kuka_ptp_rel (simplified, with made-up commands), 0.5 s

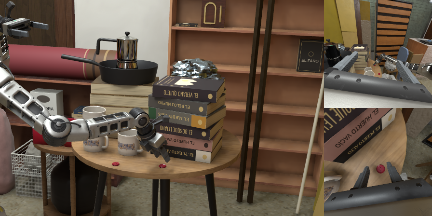R joints 33 44 -11 62 -130 63 -13, 580 -503 42, 56 -1 -83, -2 -100 0, 49. L joints 63 25 -24 141 -114 70 21, 327 -10 482, 41 -91 -7, -90 -39 -17, 110. Torso joints 387. Camera -440 -1627 652, 65 72 -27, 75 -66 3

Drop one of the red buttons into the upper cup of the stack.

R: PTP_REL {A1 0.51, A2 -0.88, A3 -0.38, A4 -3.03, A5 -0.38, A6 -1.88, A7 -0.31}
